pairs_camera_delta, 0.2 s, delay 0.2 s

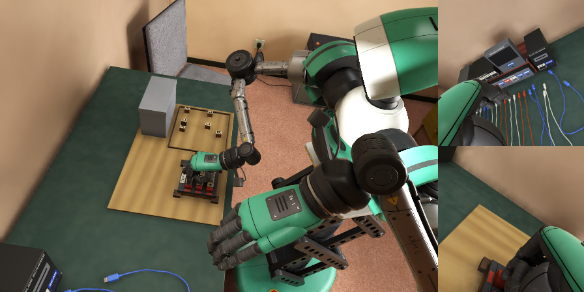R -92 116 1018, -45 63 63, -89 -38 -25, 0, tips 21 44 80, 17 47 124, 6 43 74, -10 40 66, -23 39 60. L 51 143 492, -12 66 74, 98 -6 21, 96, tips 15 12 123, 21 -106 124, 4 -106 125, -13 -107 122, -28 -104 102. Base. Camera 902, 12 -66 -74

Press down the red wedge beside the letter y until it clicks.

R: position x=+0 y=+6 z=+7 thumb thumb_x=+0 thumb_y=+0 thumb_z=+0 index index_x=+0 index_y=-1 index_z=+0 middle middle_x=+0 middle_y=+0 middle_z=+1 ring ring_x=+0 ring_y=+0 ring_z=-1 little little_x=+0 little_y=-1 little_z=+0 | L: position x=+0 y=+0 z=+0 | base forward=+0 left=+0 turn_left=+0.0
